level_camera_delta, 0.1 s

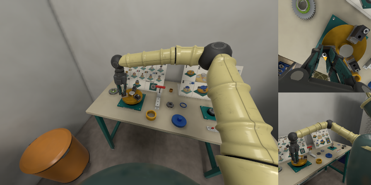R -128 451 556, 0 100 0, 100 0 -5, 21. Base. Camera 567, 0 64 77, 100 0 0

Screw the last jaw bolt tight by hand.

R500500499500500500479 B500500500
